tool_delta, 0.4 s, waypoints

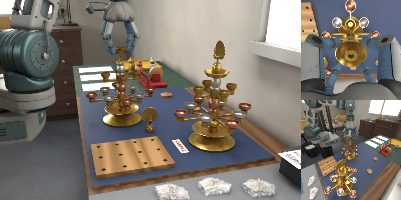R -110 168 1046, 0 100 0, 50 0 87, 67, tips 0 -43 157, 44 0 157, 0 43 157, -43 0 157. Base. Camera 460, 0 33 94, 100 0 0

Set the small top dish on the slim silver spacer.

R500499506500500500485t500509498i485500496m500485496r513500497 B500500500
